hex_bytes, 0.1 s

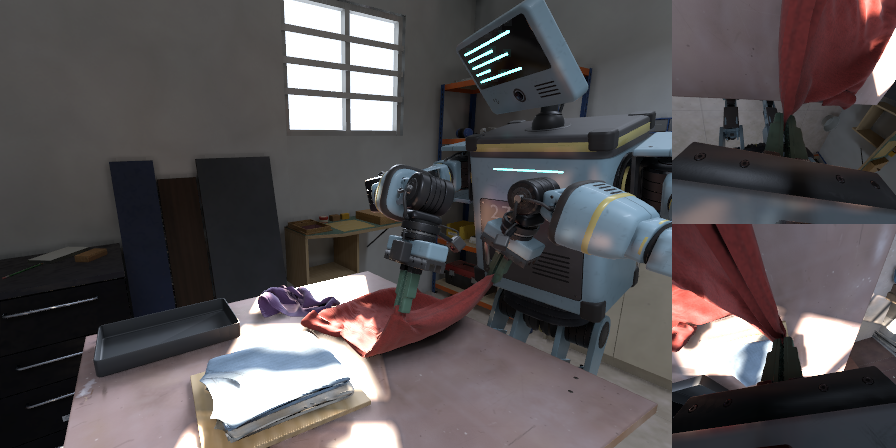R 116 285 581, -25 94 -24, 50 -9 -86, 3. L 356 294 740, -13 92 36, -50 -37 78, 4. Base. Camera 1330, 0 22 98, 100 2 0

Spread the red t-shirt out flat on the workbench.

8308688647D37D77FBF3780276C82D7EB802801FD9800800800
